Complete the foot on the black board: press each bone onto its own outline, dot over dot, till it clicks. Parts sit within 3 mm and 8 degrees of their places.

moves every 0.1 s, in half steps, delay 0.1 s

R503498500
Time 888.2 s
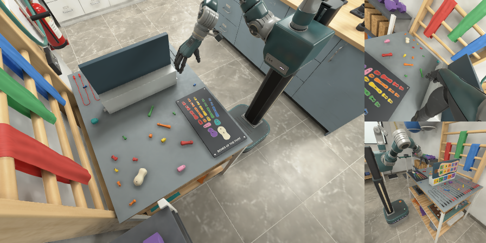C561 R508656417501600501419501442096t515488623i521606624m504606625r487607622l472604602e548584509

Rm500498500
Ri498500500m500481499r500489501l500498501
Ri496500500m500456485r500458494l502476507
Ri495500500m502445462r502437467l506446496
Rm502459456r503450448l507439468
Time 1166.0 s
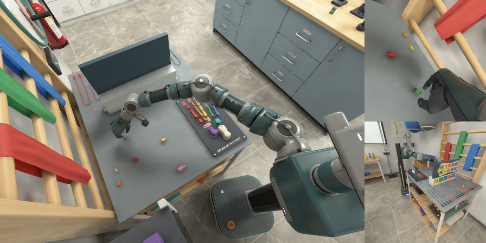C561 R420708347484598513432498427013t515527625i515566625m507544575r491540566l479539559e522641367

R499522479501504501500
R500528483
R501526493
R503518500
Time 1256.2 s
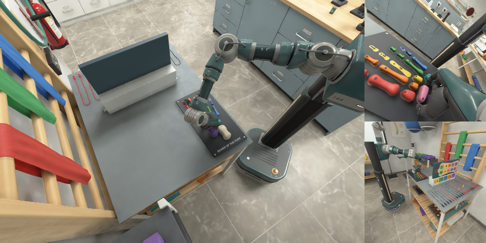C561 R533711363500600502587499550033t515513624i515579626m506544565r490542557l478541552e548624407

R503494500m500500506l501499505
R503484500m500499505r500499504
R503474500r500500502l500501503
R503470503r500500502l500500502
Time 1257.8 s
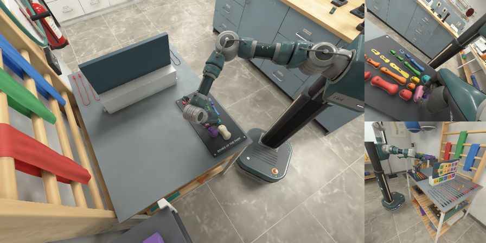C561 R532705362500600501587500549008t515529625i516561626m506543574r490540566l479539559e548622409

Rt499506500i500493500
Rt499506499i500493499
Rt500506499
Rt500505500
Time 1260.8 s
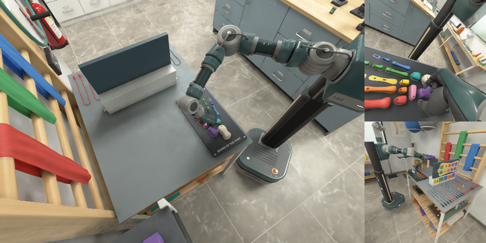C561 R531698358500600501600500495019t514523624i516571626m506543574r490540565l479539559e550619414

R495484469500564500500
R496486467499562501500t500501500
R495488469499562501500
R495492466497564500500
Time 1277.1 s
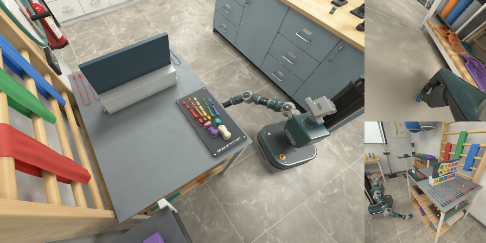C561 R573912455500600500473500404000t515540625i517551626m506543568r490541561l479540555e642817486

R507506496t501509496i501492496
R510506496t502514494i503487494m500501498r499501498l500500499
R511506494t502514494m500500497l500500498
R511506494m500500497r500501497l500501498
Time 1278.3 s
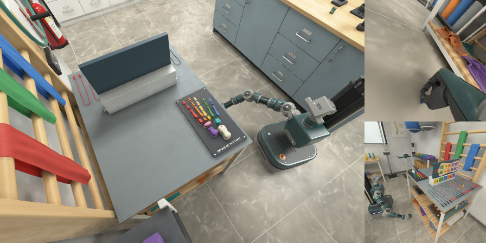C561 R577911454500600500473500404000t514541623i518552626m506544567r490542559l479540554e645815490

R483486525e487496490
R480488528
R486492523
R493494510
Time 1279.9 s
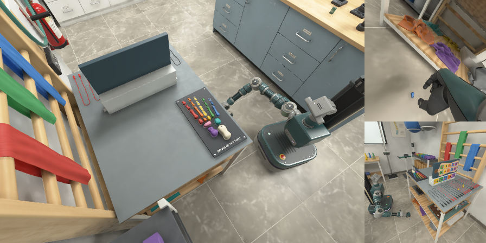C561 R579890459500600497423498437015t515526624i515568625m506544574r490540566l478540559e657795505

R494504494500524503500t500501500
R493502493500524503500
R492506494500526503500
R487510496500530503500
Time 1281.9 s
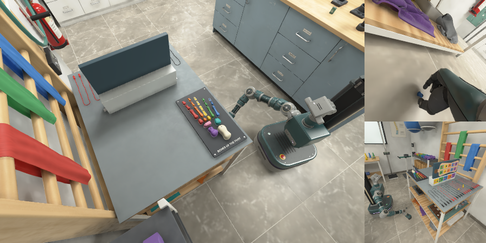C561 R575911456499600500404499526014t515527624i515568625m506544574r490540566l478539559e650814495

R500518500
R500514500
R500508500
hold
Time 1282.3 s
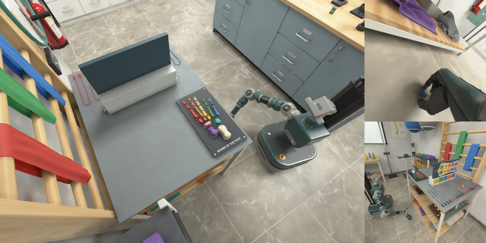C561 R574915456499600500404499527014t514526624i515568625m506544574r490540566l478539559e649816493

Rt501501500
hold
Rt501503500i500498500
R501502501t502508498i501493498m500500498r500500497l501500498
R501500501t502509498i501491498m500500497
R500500500i500494499m500500497r500500497l501501497
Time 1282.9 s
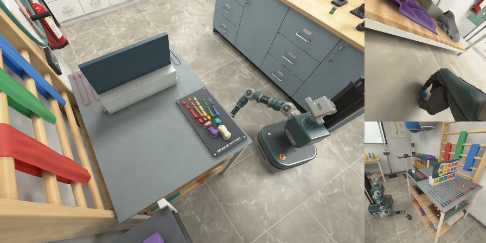C561 R574915456499600500404499527009t515530623i516564624m506544573r490540565l479539558e649816493

Rt500502500i500498500m500500497r500500497
Ri500499500m500500497r500500497l500500498
Ri499500500m500500497r500500497l500500498
Rm500500497r500501498l500500498
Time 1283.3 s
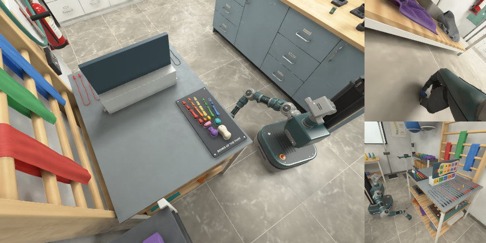C561 R574915456499600500404499527003t515534623i516560624m506544568r490540561l479540555e649816493

Rt500501500l500501498
R500496500l500501499
R500478500e496482504
R500456500500498500500m500500501l500500501e501472513
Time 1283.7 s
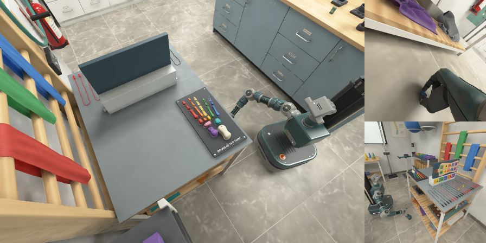C561 R574914456499600500404499527003t516534623i516560624m506544566r490541560l479541553e649816493

R503432497500490500500t500499500e511460526
R509414489500482500500r499500501
R514396483500476500500m500500501
R520386477501474499500r500500501l501500501
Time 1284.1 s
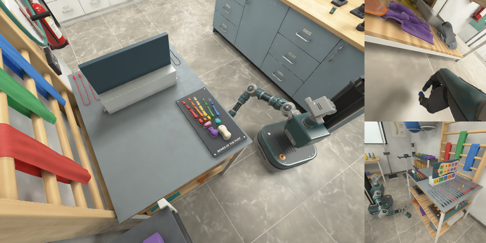C561 R576899454499600500402499518003t515533623i516560624m507544567r490541560l478541554e651808498

R523380472500472497500t500498501i500502501m500500507r500499506l501498505
R526382469499472499500t500501501i500500501
R528382469499472499500i500499501
R528382466499472499500t500503501i500497501l500500501
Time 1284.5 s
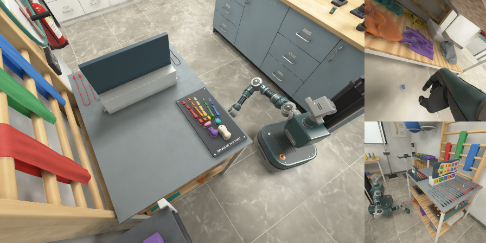C561 R581873448499600500400499498004t515533624i516561625m507544574r490540565l479539559e658797506

R528384466500472500500t499503500i500496500
R528392466500474500500t500504500i501495500
R519432479500484497500t500505500i501494500
Ri501495500
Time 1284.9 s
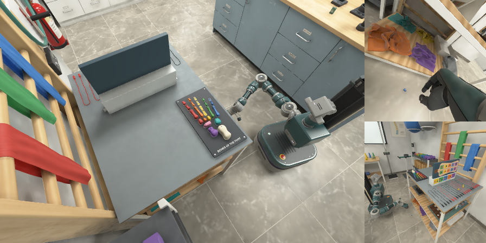C561 R587850442499600500402499479000t515537624i516557626m507544574r490540566l479539560e665790509

Rt500504500i501495499
R500500500t500501500i500499500
R497514497500502500500t500493500i499508500
R490536496501506501500t500487500i498514500
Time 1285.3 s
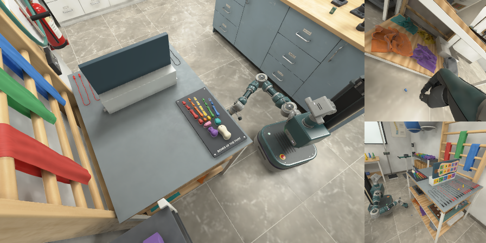C561 R587849441501600500402501478000t515539625i517553626m507544574r490540566l479539560e665790510

R482564496501510501500
R473586496499512501500
R468606493499514501500
R465620493500518503500
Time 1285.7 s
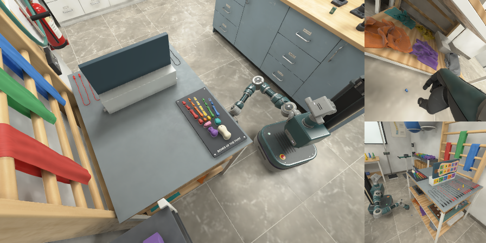C561 R582865440500600500401500485013t515527625i515566626m507544574r490540566l479539560e660794507

R465626493500518503500
R463626491500518503500e456564453
R468616493501518501500e459560450
R472602494501516501500e466556452
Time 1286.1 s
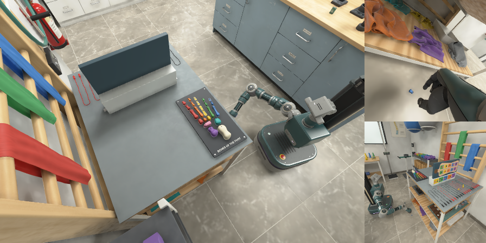C561 R574892438500600500400500499013t515527625i515567626m507544574r490540566l479539560e650806498

R479578496500512503500
R486554497501508504500
R493530499
R496510499500502500500
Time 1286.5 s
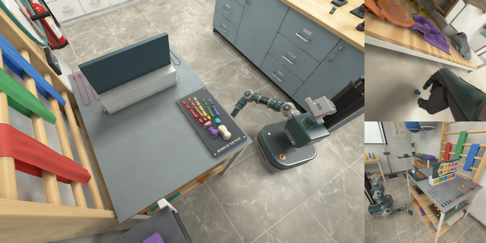C561 R570908438498600500400498506013t515527625i515567626m507544574r490540566l479539560e645816489

R499500501500502500500
hold
hold
R492508491
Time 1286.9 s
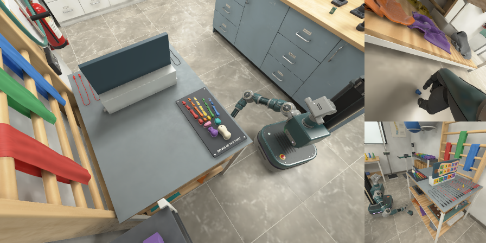C561 R570908438498600500400498507013t515527625i515567626m507544574r490540566l479539560e645818489

R485518487500502500500
R487524490
R494522497
R500518500
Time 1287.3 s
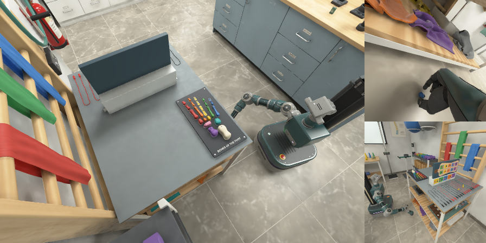C561 R568913436499600500400499508013t515527625i515567626m507544574r490540566l479539560e643820485

R501512501
R500506500
hold
hold
Rt500501500
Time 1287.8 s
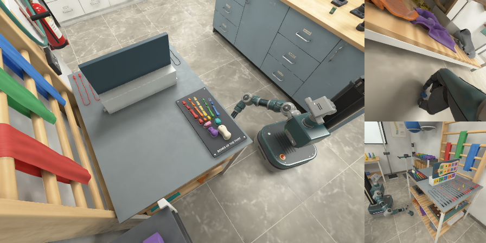C561 R568915436499600500400499508014t515526625i515567626m507544574r490540566l479539560e643822484

Rt500505500i500496500
R503500500t500507500i500494500
R500498500i500494500
Rt501508500i501493500
Rt500507500i501494500
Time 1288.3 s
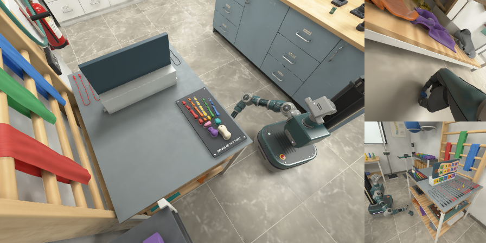C561 R568914436499600500400499508006t515531625i515561626m507544574r490540566l479539560e643822484

Rt500507500i501493500
Rt500504499i500496499
Rt501506498i501495498m500500498r500500499l500501499
Rm500500497r500500498l500501498
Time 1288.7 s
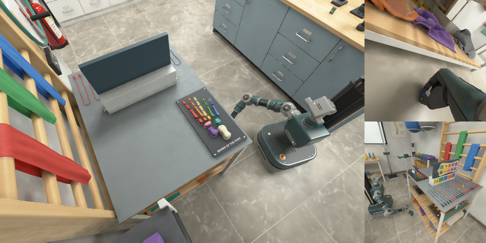C561 R568914436499600500400499508002t515533626i516557626m507544574r490540566l479539560e643822484

Rr500500497
Ri500496499m500500498l501500498
hold
hold
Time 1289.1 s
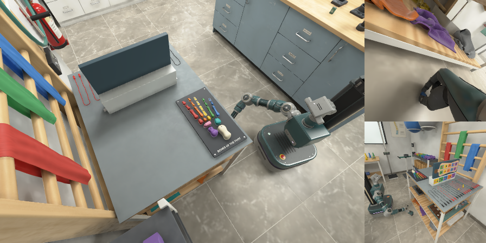C561 R568914436499600500400499508002t515534625i516558626m507544571r490540563l479539557e643822484

hold
hold
R503500500
hold
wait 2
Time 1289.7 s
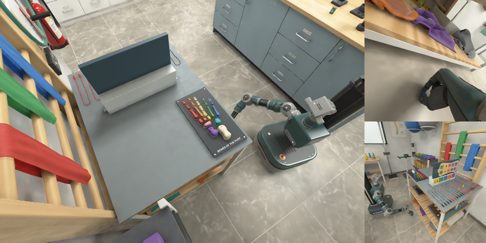C561 R568914436498600500400498508001t515534625i516558626m507544571r490540563l479539557e643822484

Rt500504499r500501499
R500500500
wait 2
R500496500
R500490500
R500482500
R500478500
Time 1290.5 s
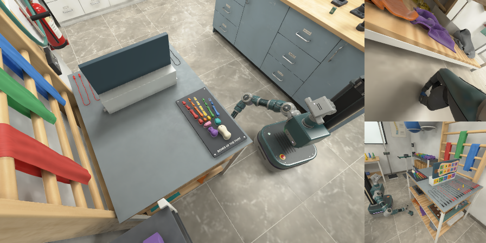C561 R568913436499600500400499508001t515534625i516558626m507544571r490541562l479539557e643821485

R500476500
R500476500
R500482500
hold
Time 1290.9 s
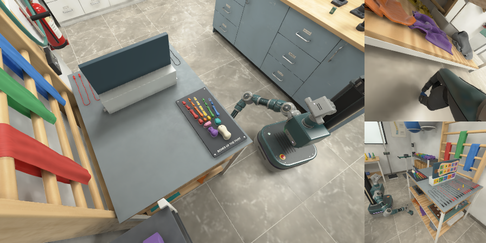C561 R568909436498600500400498508001t515534625i516558626m507544571r490541562l479539557e644819487

hold
hold
R504488499
R507478499500496500500e501484510
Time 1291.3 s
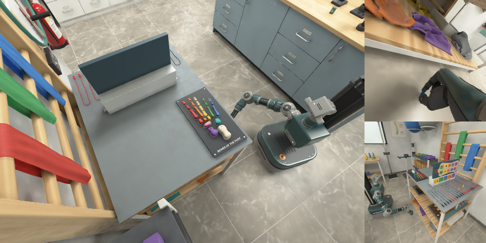C561 R568908436499600500400499508001t515534625i516558626m507544571r490541562l479539557e644819487

R508472500e501478513
R511468503500496500500
R520444503500490500500
R528414503500486500500
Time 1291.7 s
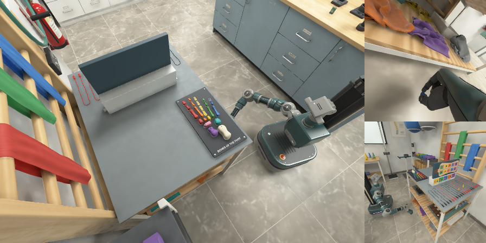C561 R570902436498600500400498505001t515534625i516557626m507544571r490541562l479539557e644815489

R537388503500482500500
R544378505501480499500
R545374503501478499500
R545372503499478499500
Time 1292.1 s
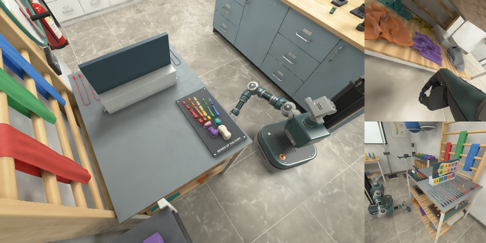C561 R578878437498600500400498491001t515534625i516557626m507544571r490541562l479539557e652803500

R545372503499478499500
R545376503500480497500
R541388502500482497500
R535402502501484499500
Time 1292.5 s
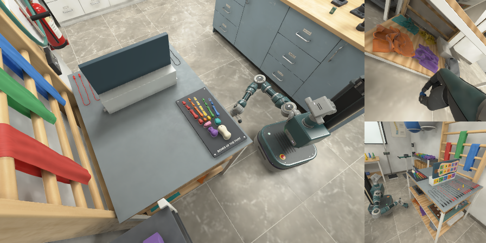C561 R588851438499600500403499476001t515534625i516557626m507544571r490541562l479539557e662792508

R527426502501486499500
R518448502499490499500
R508472500
hold
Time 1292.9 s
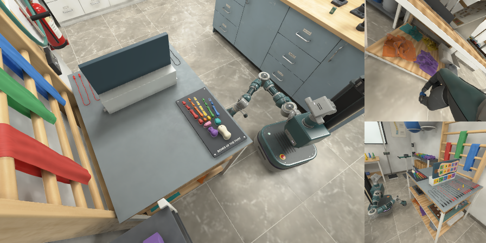C561 R593837438499600500405499468001t515534625i516557626m507544571r490541562l479539557e669788511

hold
hold
R513498501
R523498506
R518498504
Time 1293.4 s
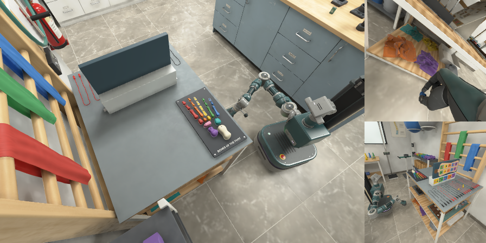C561 R594837438500600500405500468001t515534625i516557626m507544571r490541562l479539557e670787512

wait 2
R500500500
hold
R500496500
R500488500e500488500
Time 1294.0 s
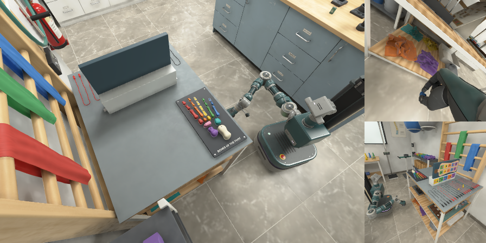C561 R596837439500600500405500468001t515534625i516557626m507544571r490541562l479539557e672786512

R500480500e500480500
R501474499e500472500
R501468499e500466500
R501460499e500460500
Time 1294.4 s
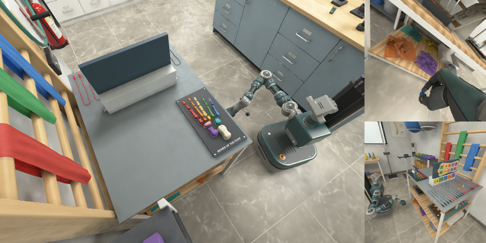C561 R596832439500600500405500468001t515534625i516557626m507544571r490541562l479539557e672781512

R500454500e500458500
R500448500e500456500
R501446499e500456500
R501450499e500456500
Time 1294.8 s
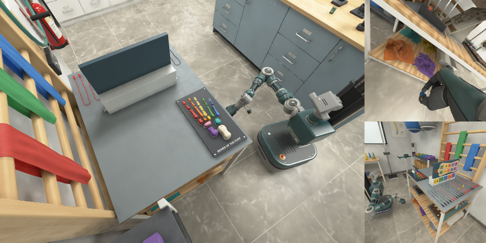C561 R596823439500600500405500468001t515534625i516557626m507544571r490541562l479539557e671774512

R501454499e500456500
R500456500e501456501
R503456500e501456501
R503456500e501456501
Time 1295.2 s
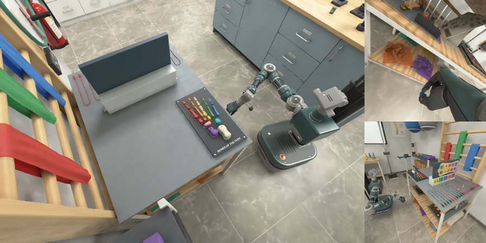C561 R596813439500600500405500468001t515534625i516557626m507544571r490541562l479539557e671764512

R501454499e500456500
R500458500e500456500
R500458500e500456500
R501454499e501456501
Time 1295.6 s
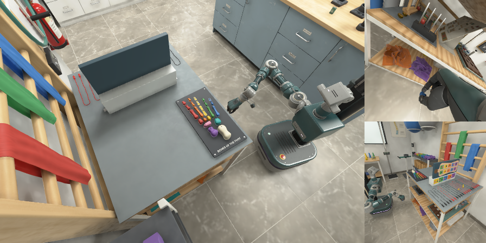C561 R596804439500600500405500468001t515534625i516557626m507544571r490541562l479539557e671755512

R501454499e500456500
R501456499e501456501
R501458499e501456501
R501456499e501456501
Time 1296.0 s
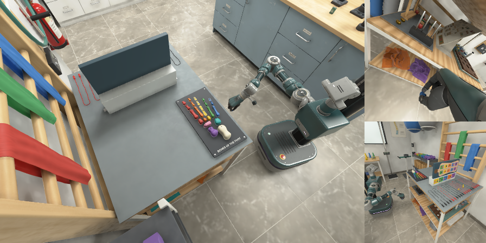C561 R596793439500600500405500468001t515534625i516557626m507544571r490541562l479539557e671743512

R501454499e501456501
R500456500e501456501
R500456500e501456501
R503456500e501456501
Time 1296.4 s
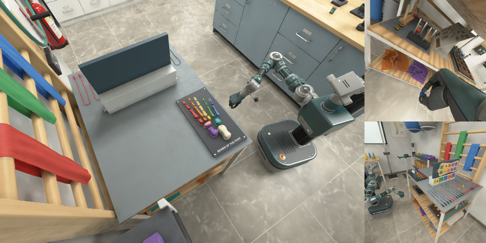C561 R596785439500600500405500468001t515534625i516557626m507544571r490541562l479539557e671736512

R503454500e501456501
R501454499e501456501
R501456499e500456500
R501456499e500456500
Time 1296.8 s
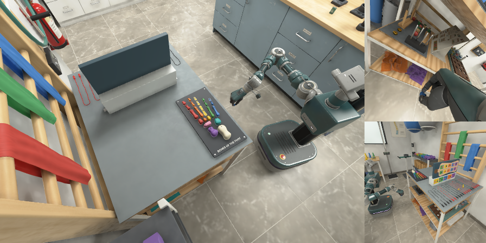C561 R596775439500600500405500468001t515534625i516557626m507544571r490541562l479539557e671726512

R501456499e501456501
R501456499e501456501
R501456499e501456501
R501454499e501456501
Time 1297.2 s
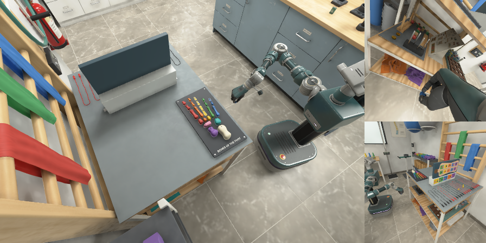C561 R596766439500600500405500468001t515534625i516557626m507544571r490541562l479539557e671717512

R501454499e501456501
R501458499e501456501
R503464500e501456501
R503470500e503460500
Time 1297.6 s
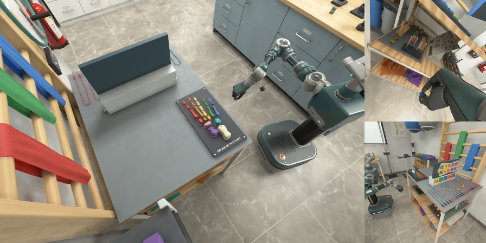C561 R596756439500600500405500468001t515534625i516557626m507544571r490541562l479539557e671705512

R501476499e501472501
R501484499e500484500
hold
hold
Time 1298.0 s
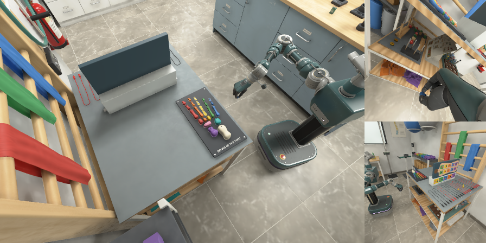C561 R596751439500600500405500468001t515534625i516557626m507544571r490541562l479539557e671701512

hold
hold
R501496499
R501492499e501492501
R501484499e501486501
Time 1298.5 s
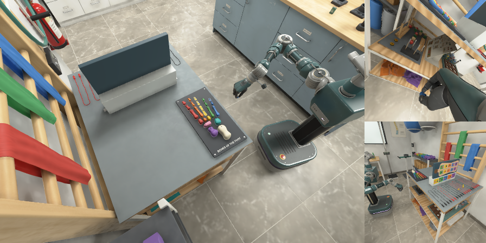C561 R596751439500600500405500468001t515534625i516557626m507544571r490541562l479539557e671701512

R501478499e501478501
R501470499e501472501
R501464499e501464501
R501458499e501458501
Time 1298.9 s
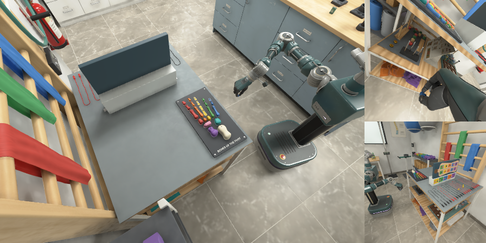C561 R596745439500600500405500468001t515534625i516557626m507544571r490541562l479539557e671695512

R501452499e501456501
R503446500e501456501
R503448500e503456500
R501452499e501456501
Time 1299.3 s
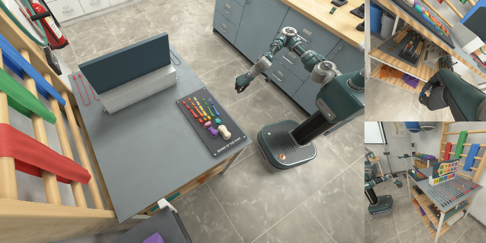C561 R596735439500600500405500468001t515534625i516557626m507544571r490541562l479539557e671688512

R501456499e500456500
R501456499e501456501
R503456500e501456501
R501456499e501456501
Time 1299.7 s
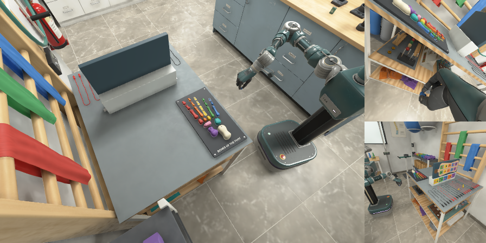C561 R596726439500600500405500468001t515534625i516557626m507544571r490541562l479539557e671678512

R501456499e501456501
R503454497e501456501
R504456499e503456500
R503456500e503456500
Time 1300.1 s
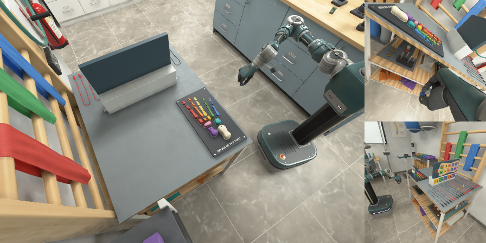C561 R596716439500600500405500468001t515534625i516557626m507544571r490541562l479539557e671669512

R501458499e501458501
R501458499e500458500
R501456499e501458501
R501456499e503458500
